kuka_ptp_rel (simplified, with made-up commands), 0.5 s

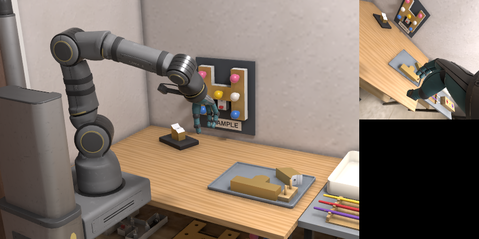R joints 53 -14 -22 120 33 64 -83, 226 -268 295, 0 1 -100, 100 -6 0, 43, tips 13 11 105, 18 66 106, 3 67 105. Torso joints 536. Base. Camera -860 -980 759, 76 56 -32, 58 -81 -5

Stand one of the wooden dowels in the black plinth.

PTP_REL {A1 -3.93, A2 19.42, A3 2.38, A4 -6.88, A5 12.11, A6 -13.31, A7 -2.64}
GRIP(21.6)
SET_thumb({thumb_x -0.1, thumb_y 5.5, thumb_z -0.9})
SET_index({index_x 0.0, index_y -6.5, index_z -0.9})
SET_middle({middle_x 0.0, middle_y -5.0, middle_z -0.9})
